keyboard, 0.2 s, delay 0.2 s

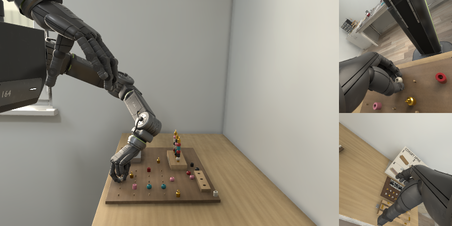R -137 39 416, 0 100 0, 100 0 -9, 81, tips 13 -10 103, 18 89 104, 3 90 105, -11 90 102, -24 88 86. L -150 392 826, 0 100 1, 82 0 57, 10, tips 13 -27 105, 20 -49 105, 6 -49 105, -8 -34 51, -18 -33 47. Base. Camera 416, 1 20 98, 100 -3 0

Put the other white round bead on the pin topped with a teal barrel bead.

L> d1 r29 w24 q5 x10
